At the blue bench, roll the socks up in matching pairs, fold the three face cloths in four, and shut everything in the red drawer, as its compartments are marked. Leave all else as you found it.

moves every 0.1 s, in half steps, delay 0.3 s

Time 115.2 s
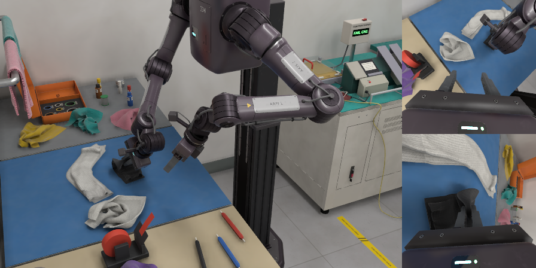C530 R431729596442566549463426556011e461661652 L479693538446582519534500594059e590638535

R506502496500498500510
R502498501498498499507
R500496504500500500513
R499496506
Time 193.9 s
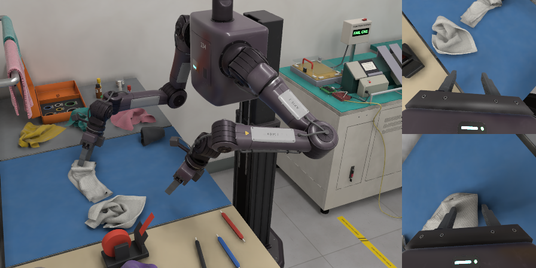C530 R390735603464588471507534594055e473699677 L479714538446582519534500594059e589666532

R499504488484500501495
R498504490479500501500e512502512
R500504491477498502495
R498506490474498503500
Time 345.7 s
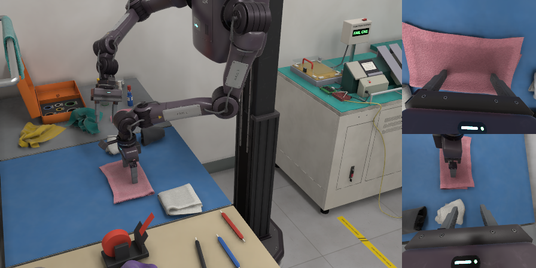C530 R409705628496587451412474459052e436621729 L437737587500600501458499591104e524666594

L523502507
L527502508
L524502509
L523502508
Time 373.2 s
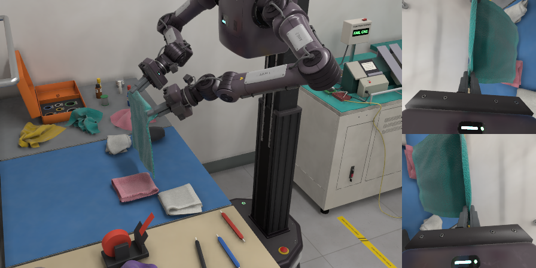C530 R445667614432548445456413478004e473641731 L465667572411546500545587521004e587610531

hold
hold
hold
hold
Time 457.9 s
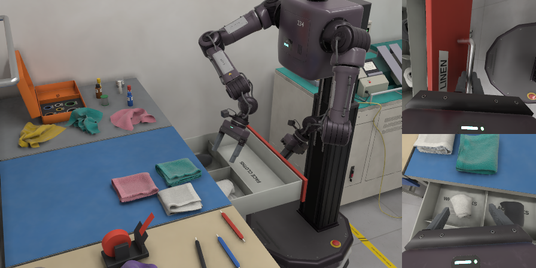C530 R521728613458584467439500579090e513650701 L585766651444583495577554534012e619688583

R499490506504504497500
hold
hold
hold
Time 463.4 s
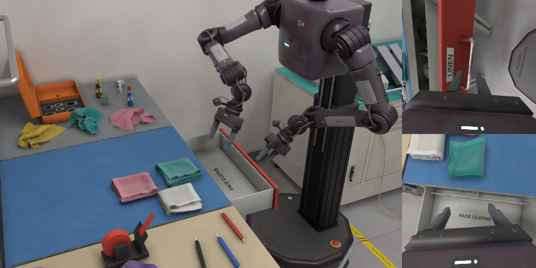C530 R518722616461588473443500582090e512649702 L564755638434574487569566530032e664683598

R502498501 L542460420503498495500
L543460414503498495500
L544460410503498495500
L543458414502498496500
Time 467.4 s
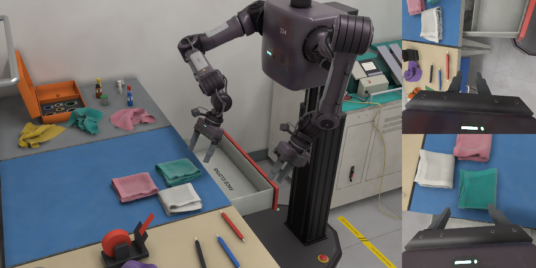C530 R499721594461588473443500582090e493649679 L562714546451586486579550537032e597584522

hold
hold
hold
R481502511501504485489
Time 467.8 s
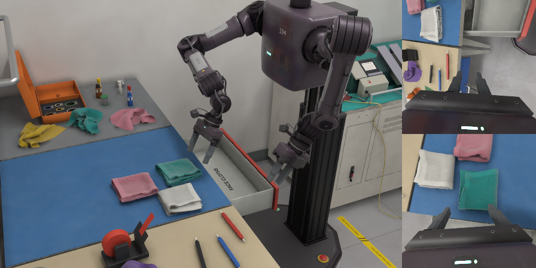C530 R498722593462588473443500582090e493649679 L562714545452587487579550537032e597584522

R461506522501506470479
R444506531501506465500
R436504536501506465468
R436504536504508464500
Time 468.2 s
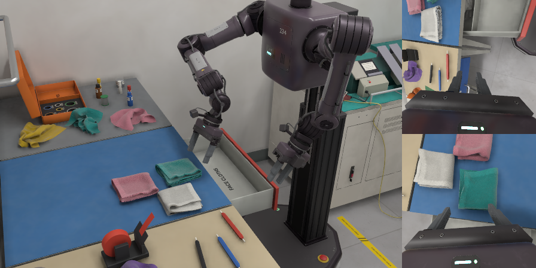C530 R496722595468591474445504583090e492648684 L562714545452586487579550537032e597584522

R442506530504508464467
R454508523503506466500
R469510514502506468500
R483518503500504480500
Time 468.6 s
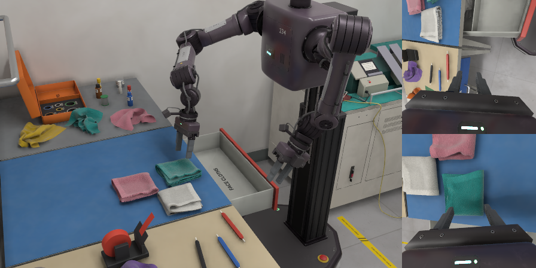C530 R482724602493597477452517586059e491646691 L562714546452587487579550537032e597584522

R493528497
R498538495
R500542491
R501538494
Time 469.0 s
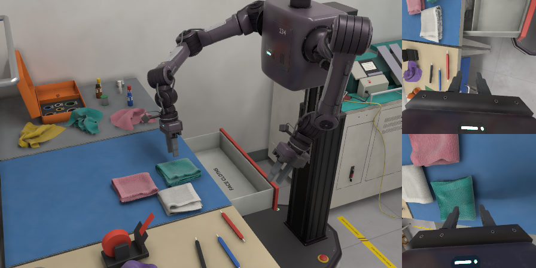C530 R475727604511597478459525588047e491647688 L562714545452587487579550537032e597584522

R503528495500500500495
R502512496496500498500
R504502497493500497489
R504498497490500498500e498498508
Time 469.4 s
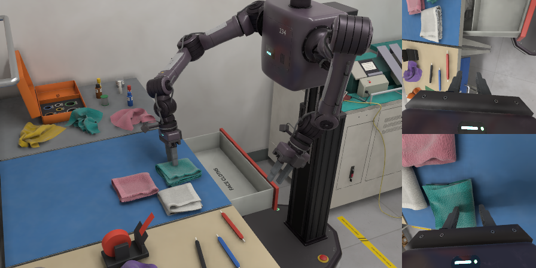C530 R475735602510597478459524588047e492649685 L562714545452587487579550537032e597584522

R503500499493500497492
R504500497493500497500
R504500495491502496495
R504498495487500494500
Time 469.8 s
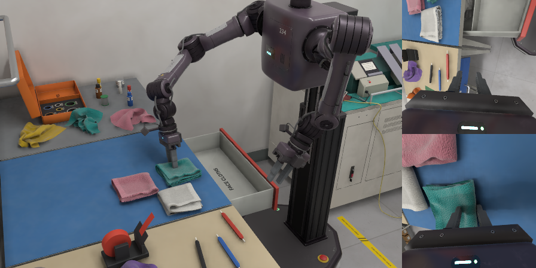C530 R476737600513595473459530586030e493650686 L562714545452586487579550537032e597584522

R504500495486500493493
R505500494484500492500
R507498494484500492491
R505496494
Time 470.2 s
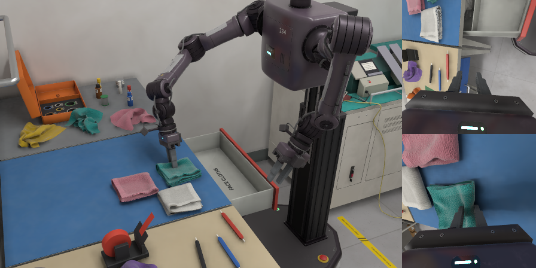C530 R476737599516593466461538584018e493652689 L562714545452587487579550537032e597584522

R508500493500500500494
R509498491504500502494
R510500493504500502500
hold
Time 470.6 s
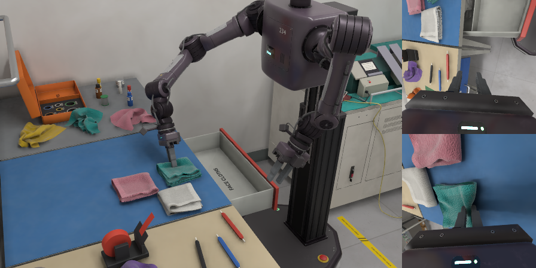C530 R476736598519589458463546581009e494653691 L562714546452586487579550537032e597584522

R504498502502498501500
R504488502504498502500
R505476498507500503500
R504466497509500504500
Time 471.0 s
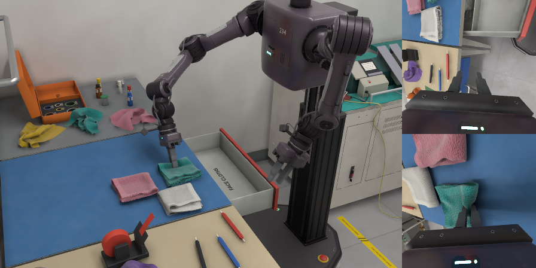C530 R477735597518590460463544582009e494652690 L562714545452587487579550537032e597584522

R504466497507500503500
R503478499
R501492503502500501500
R501498503
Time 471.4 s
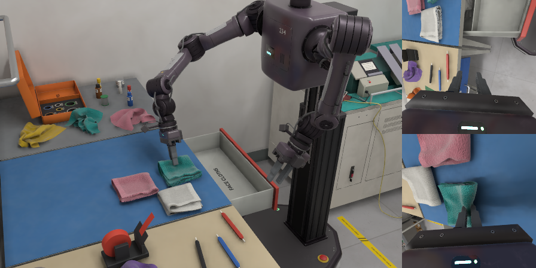C530 R478730596516592465461539584009e492650688 L562714545452587487579550537032e597584522

hold
hold
hold
R500498504
hold
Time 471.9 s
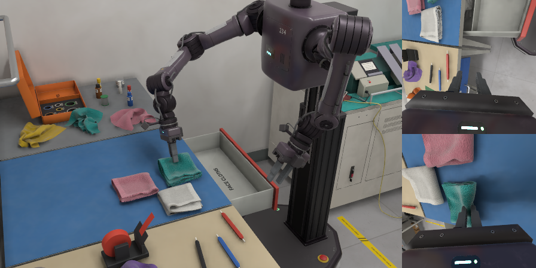C530 R478728596516593466461538584009e492649687 L562714545452587487579550537032e597584522

hold
R501500503
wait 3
R506478492496500498500
R512456479493500497500
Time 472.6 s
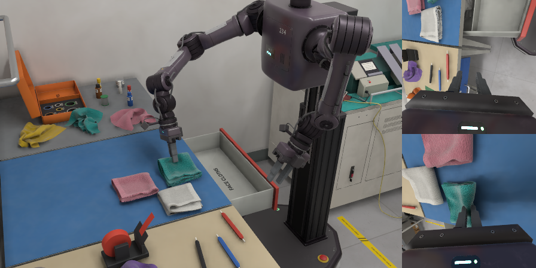C530 R478729596516593466461538584009e492649687 L562714545452587487579550537032e597584522

R515444474493500497500
R516442475493500497500
R525442485
R535444496e493484506
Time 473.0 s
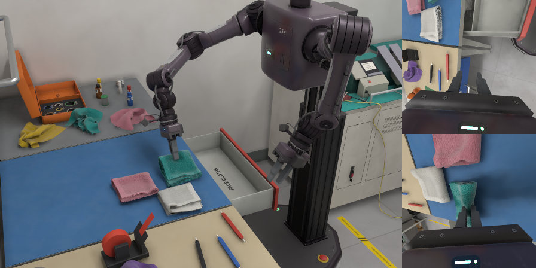C530 R479721592518591462462542583009e492648687 L562714545452587487579550537032e597584522

R546452506498500499500e495488515
R557464509e499498517
R568482505e502508510
R576496498
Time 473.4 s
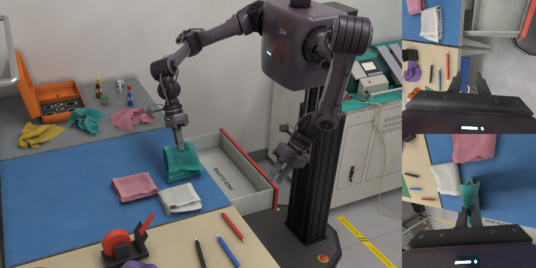C530 R485710589518590461462543582009e491645688 L562714545452587487579550537032e597584522

R586502492
R595504487
R595506485
R593508486
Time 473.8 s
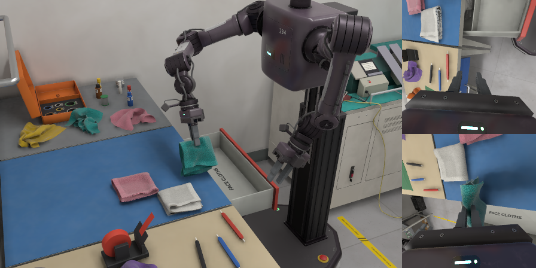C530 R503707589518590460462544582009e491648690 L562714545452587487579550537032e597584522

R583508488
R570512491
R558524494
R550540497e514520489
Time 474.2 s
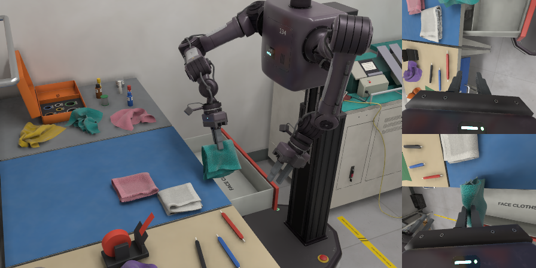C530 R523709585518590460462544582009e494653684 L562714545452587487579550537032e597584522

R545558499e516526494
R542572500e522534499
R537576502e524536500
R530572501
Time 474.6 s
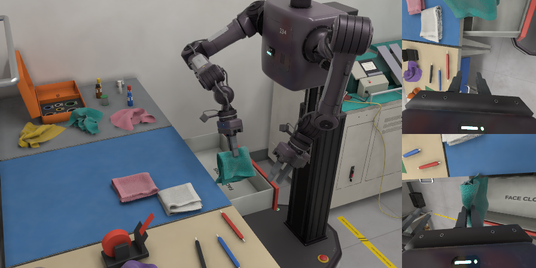C530 R535718584519590461462544582009e497658681 L562714545452586487579550537032e597584522

R523556502
R514536502
R507518503
R502504501
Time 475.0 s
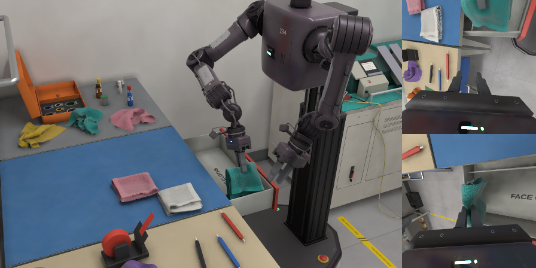C530 R542734584519590460462544582009e502665681 L562714545452587487579550537032e597584522

hold
hold
hold
hold
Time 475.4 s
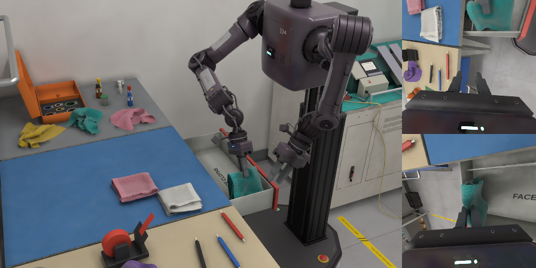C530 R542737584519590460462544582009e503666682 L562714545452587487579550537032e597584522

R501498503
hold
hold
hold
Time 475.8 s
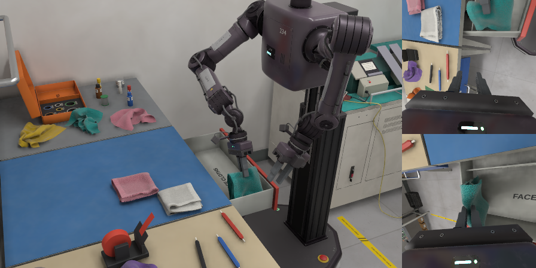C530 R542736584519590460462544582009e503666682 L562714545452587487579550537032e597584522

hold
hold
hold
hold
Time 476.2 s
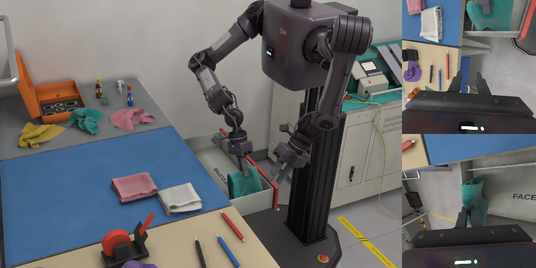C530 R542736584519590460462544582009e503666682 L562714545452587487579550537032e597584522

hold
hold
hold
hold
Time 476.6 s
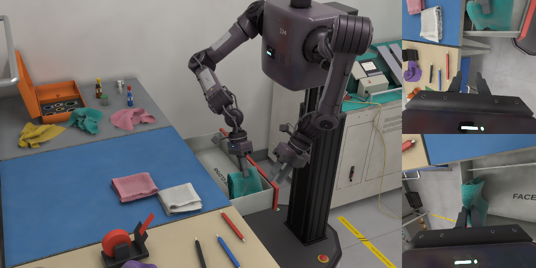C530 R542736584519590460462544582009e503666682 L562714545452587487579550537032e597584522

hold
hold
hold
hold
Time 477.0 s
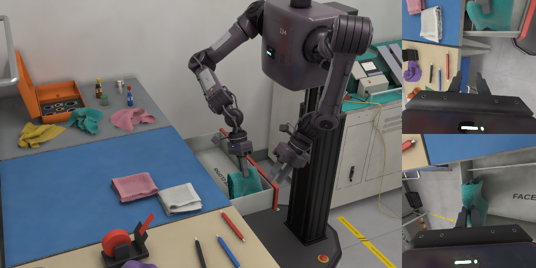C530 R542737584519590460462544582009e503666682 L562714545452587487579550537032e597584522

R507502490
R510508478
R514514475
R510518483
R503528499
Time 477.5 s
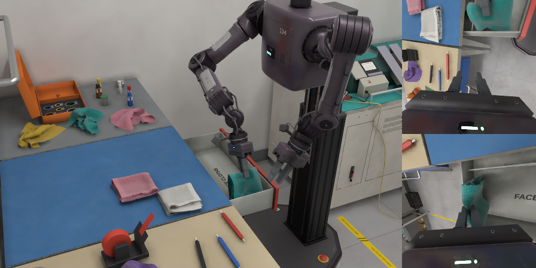C530 R543737581519590460462544582009e504667679 L562714545452587487579550537032e597584522

R495536515e501504512
R489532524
R487520527
R487514532
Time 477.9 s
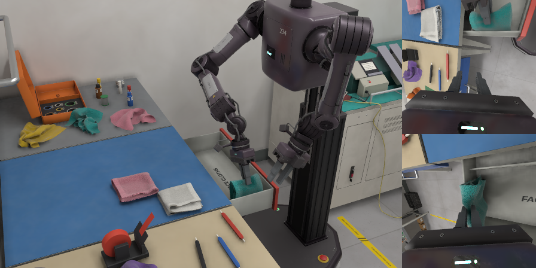C530 R544744580519590461462544582009e506669678 L562714545452586487579550537032e597584522

R487512533
R487512533
R487512532
R487516532
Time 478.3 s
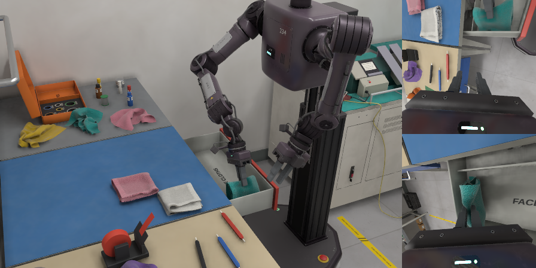C530 R541748586519590460462544582009e505669684 L562714545452587487579550537032e597584522

R487518532
R487520532e496494522
R488522530
R487522527
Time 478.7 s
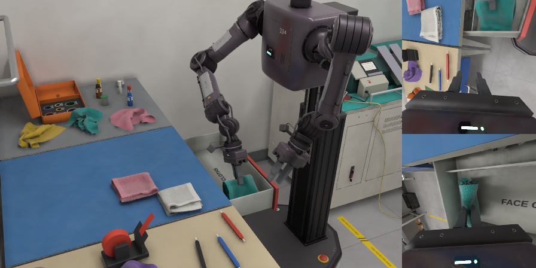C530 R538752593519590460462544582009e505669691 L562714545452587487579550537032e597584522

R488524530
R487528532
R486532531
R488530525
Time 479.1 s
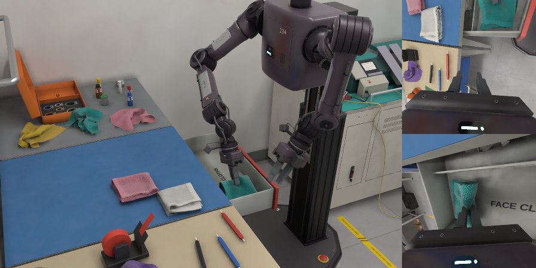C530 R535757599519590460462544582009e505668696 L562714545452587487579550537032e597584522

R492524521
R497512512
hold
hold
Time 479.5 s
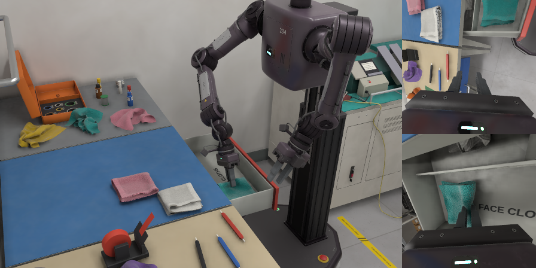C530 R532764604519590460462544582009e506669700 L562714545452587487579550537032e597584522

hold
R500498504500500500518
R499496506500500500540
R499494506500500500540
R499496506499500502540
R498498504499500502533
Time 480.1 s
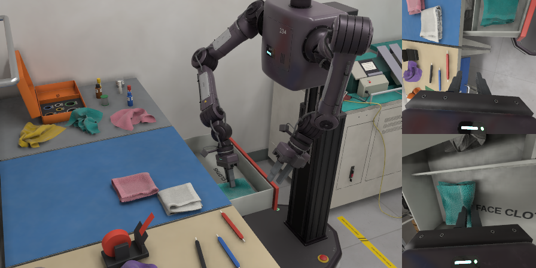C530 R532764605519590461462544582009e506669700 L562714545452587487579550537032e597584522

R501496503
R500482504
R498466508e487482509
R495448511e482474516
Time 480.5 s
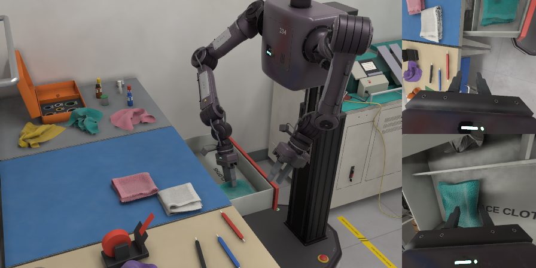C530 R532763606518590460462544582049e506668701 L562714545452587487579550537032e597584522

R492436516500500500503e483472523
R488424521500502504500e483468527
R480416524502504510500
R476412528503504512495
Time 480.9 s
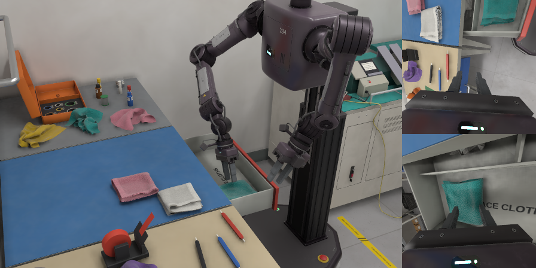C530 R531755607518590460462544582049e502663705 L562714545452587487579550537032e597584522

R471412528504504515493
R474426523504504515500
R481448517503504512500
R490474511503502508500
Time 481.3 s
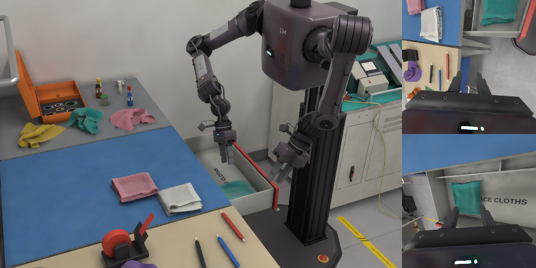C530 R527738612511591461461540583049e500657710 L562714545452587487579550537032e597584522

hold
R500498500500500500500
hold
R497500501e495494496
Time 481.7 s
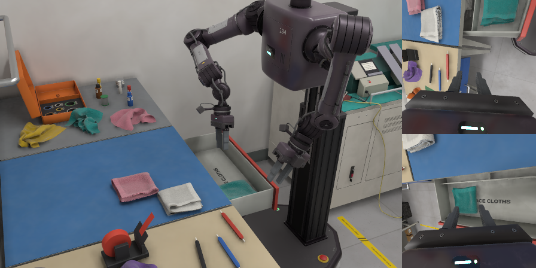C530 R522726616502593463460534585047e497652712 L562714545452587487579550537032e597584522

R480496495501502503500e491490491
R458490487499502506500
R442484482500502509500
R432482479500502509500
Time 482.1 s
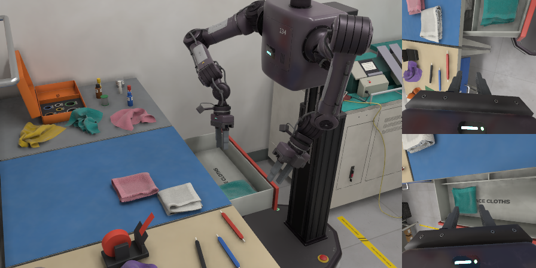C530 R521726616501593463460534585047e497651711 L562714545452587487579550537032e597584522

R426482474499502506500
R421482472501502507500
R418482473500502509500e485480471
R419484471500502509500e485480471
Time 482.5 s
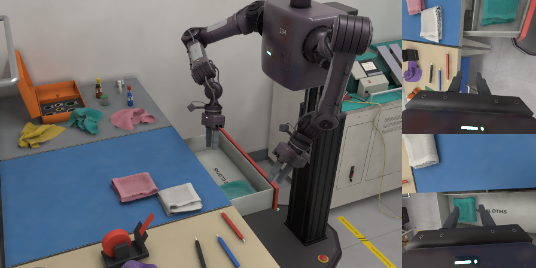C530 R508723611495593464460532586047e494649708 L562714545452587487579550537032e597584522

R419486471500502509500e488486468
R420490467499502506500e490490464
R419496466499502506500e492492461
R418500464500502504500e493492453
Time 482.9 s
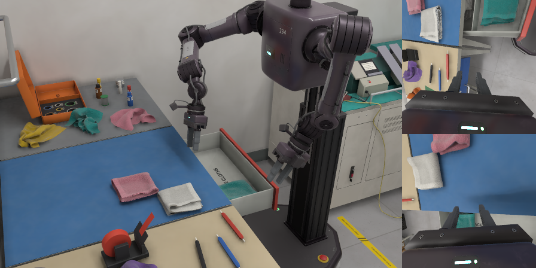C530 R489720604489593464459529587047e491645702 L562714545452587487579550537032e597584522

R413502459e494492442
R408504457501500503500e496490434
R406506456500500504500e500490425
R409506458500502504500e505490418
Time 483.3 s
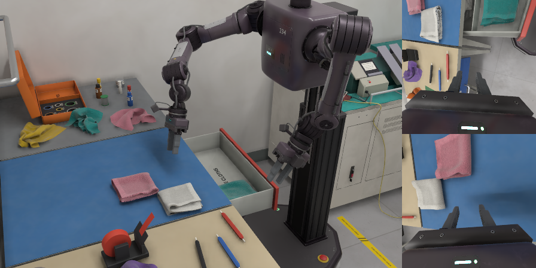C530 R471720596486593465459527587047e490643692 L562714545452587487579550537032e597584522

R419510462e512490413
R429512467501500503500
R447512475500500504500
R464512483500502504500
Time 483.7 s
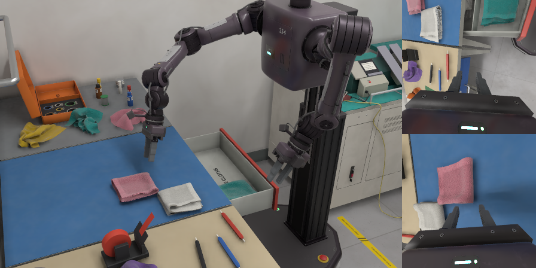C530 R450721586484593466459526588047e491640674 L562714545452587487579550537032e597584522

R478520490
R493530492
R501540494
R503544495e556516418
